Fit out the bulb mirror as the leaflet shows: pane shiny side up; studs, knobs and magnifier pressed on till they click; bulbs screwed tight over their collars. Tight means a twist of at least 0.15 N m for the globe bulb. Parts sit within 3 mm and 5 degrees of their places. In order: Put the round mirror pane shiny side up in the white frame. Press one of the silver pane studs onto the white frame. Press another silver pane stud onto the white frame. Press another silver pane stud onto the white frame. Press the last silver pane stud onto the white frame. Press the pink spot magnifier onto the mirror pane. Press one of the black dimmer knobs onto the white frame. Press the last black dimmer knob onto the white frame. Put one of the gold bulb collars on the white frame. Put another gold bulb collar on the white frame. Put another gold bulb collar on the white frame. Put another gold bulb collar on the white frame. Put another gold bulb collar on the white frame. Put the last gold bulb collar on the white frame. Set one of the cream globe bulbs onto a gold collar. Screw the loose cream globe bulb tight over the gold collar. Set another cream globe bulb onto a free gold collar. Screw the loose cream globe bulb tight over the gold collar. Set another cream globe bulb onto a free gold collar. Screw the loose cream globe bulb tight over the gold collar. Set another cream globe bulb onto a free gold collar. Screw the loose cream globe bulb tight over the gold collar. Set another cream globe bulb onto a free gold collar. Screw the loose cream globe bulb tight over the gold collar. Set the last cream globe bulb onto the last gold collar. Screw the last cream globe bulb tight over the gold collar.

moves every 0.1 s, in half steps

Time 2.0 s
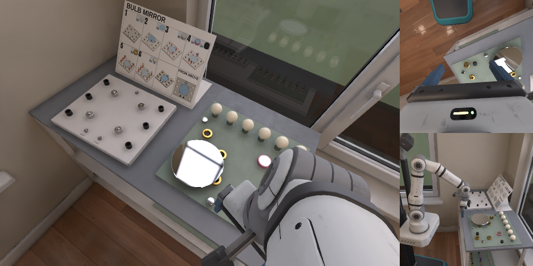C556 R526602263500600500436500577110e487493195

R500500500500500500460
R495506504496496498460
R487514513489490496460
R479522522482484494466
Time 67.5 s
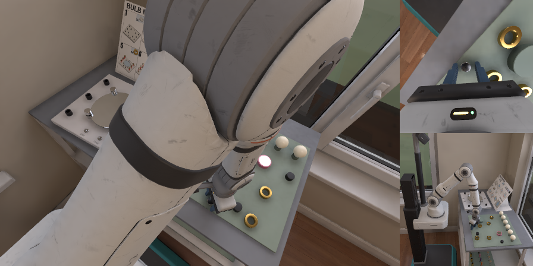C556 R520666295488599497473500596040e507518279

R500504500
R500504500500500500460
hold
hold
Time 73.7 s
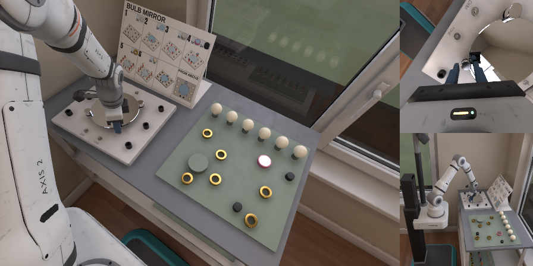C556 R438654356489599497472500596034e449520304

R531446493500498500500
R571462487
R600484481500496497532
R609496480
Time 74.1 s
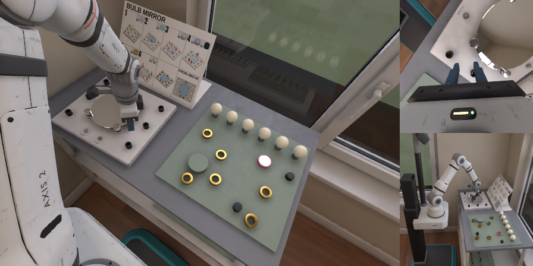C556 R450647354489599497470500595034e456514298

R607498481500496497500
R609500480499496496500
R610500481501496494500
R609500480502496496500
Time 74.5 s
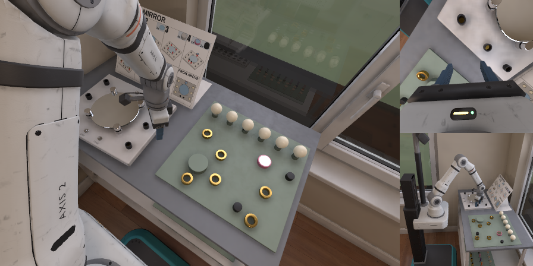C556 R476647349492600497467500594066e468513296

R609500480500496497500
R609500480500496497500
R610500481501496494500
R610500481501496494500
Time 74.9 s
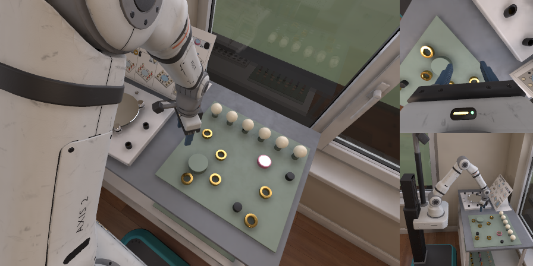C556 R500647345494600498464500593066e479514293

R607500481500496497500
R607500481500496497500
R609500480502496496500
R610500481501496494500
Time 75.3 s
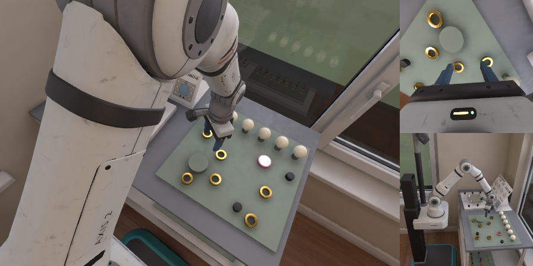C556 R523647341495600499462499592066e491516291

R610500481
R607500481500496497500
R607500481502496496500
R609498480502496496500
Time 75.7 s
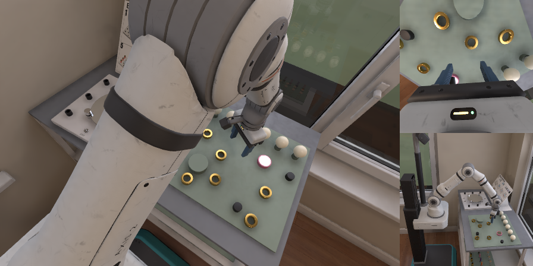C556 R546647337497600499459500591066e502521288

R607502481500496497500
R607512481500496497500
R594530484
R574552487502498496500
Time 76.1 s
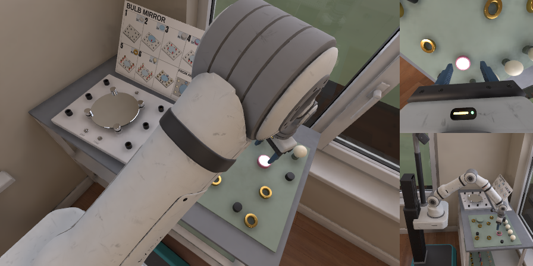C556 R567651333498600500457499590066e514529287

R545560492502496496500
R520556497
R504538499
R500520500499500498500
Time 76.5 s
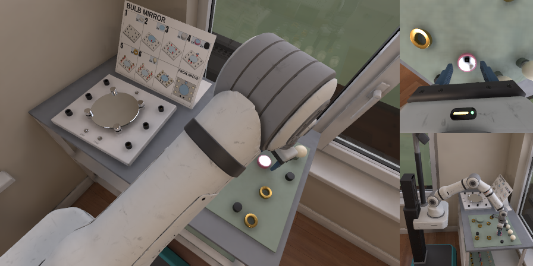C556 R571662332499600500455500589066e520537289

hold
R498502501
hold
R500500500
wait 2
R497508500
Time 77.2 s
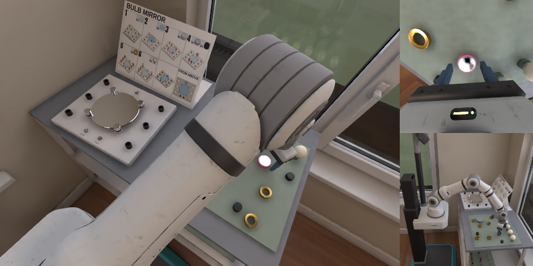C556 R571662332500600500455500589066e520538289

R496518501
R496520501
R498516501
R500510500
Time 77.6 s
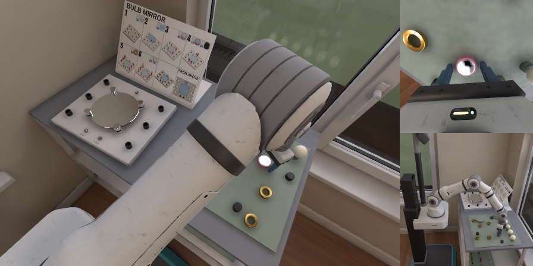C556 R571666332500600500455500589066e521540290

hold
hold
R500498500502500499460
R500498500502500499460
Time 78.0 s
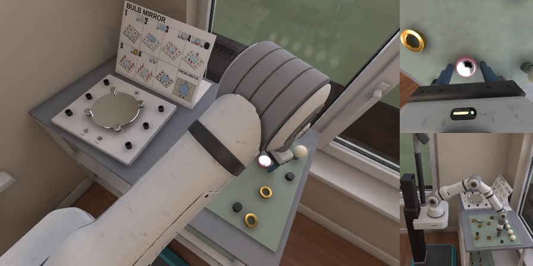C556 R571667332500600500455500589066e521540290

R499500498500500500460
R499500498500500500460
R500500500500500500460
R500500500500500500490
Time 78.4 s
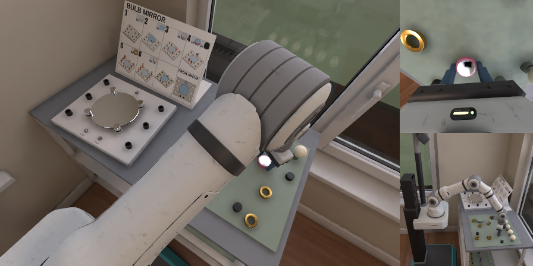C556 R571666332500600500455500589049e521540290

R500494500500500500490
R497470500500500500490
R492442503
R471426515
